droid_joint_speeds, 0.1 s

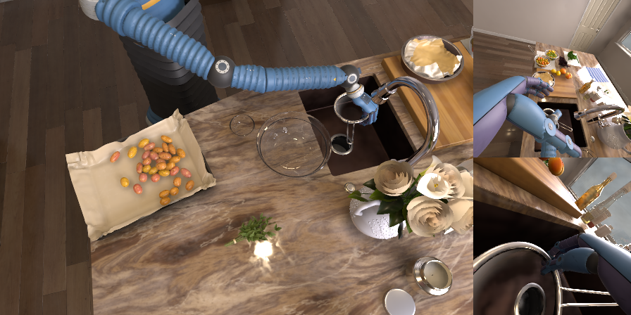R joints 73 1 -78 39 32 -55 59, 1045 42 857, 14 -2 -99, 98 -13 14, 0, tips 16 40 144, 25 54 143, 6 49 142, -11 45 136. L joints 84 18 -37 96 36 -113 124, 818 67 1467, 56 -58 -58, -50 -80 32, 116, tips 15 27 139, 23 -111 142, 6 -111 142, -11 -112 137. Torso joints 427. Camera 997 -831 2027, -25 34 -91, 85 52 -4

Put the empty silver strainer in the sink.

[-0.02, -0.16, -0.38, -0.44, 0.23, 0.39, 0.08, 1.00, -0.008, 0.004, -0.011, -0.009, -0.014, -0.018, -0.002, -0.001, -0.009, 0.000, 0.000, 0.000, 0.02, -0.01, 0.00, -0.01, 0.00, -0.01, 0.00, 0.00, 0.000, 0.000, 0.000, 0.000, 0.000, 0.000, 0.000, 0.000, 0.000, 0.000, 0.000, 0.000, -0.011]
